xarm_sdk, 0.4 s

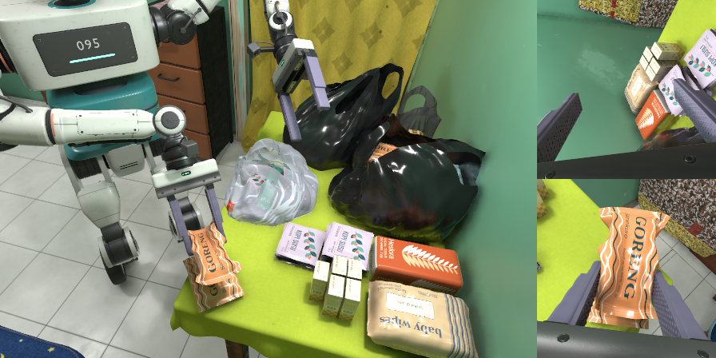R 605 75 113, 64 -5 -76, -7 -100 0, 59. L 550 351 296, 86 -25 -45, -49 -11 -87, 116. Camera 1024 -28 674, -63 38 -67, 50 87 2
right.set_servo_cartesian([605.2, 74.7, 112.7, 180.0, -40.2, -4.2])
right.set_gripper_position(391)
left.set_servo_cartesian([550.1, 351.4, 296.2, -117.6, -12.6, -99.8])
left.set_gripper_position(769)

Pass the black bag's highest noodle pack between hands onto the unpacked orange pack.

right.set_servo_cartesian([605.2, 74.6, 105.5, 179.9, -40.3, -4.1])
right.set_gripper_position(388)
left.set_servo_cartesian([550.1, 351.3, 296.2, -117.7, -12.7, -99.7])
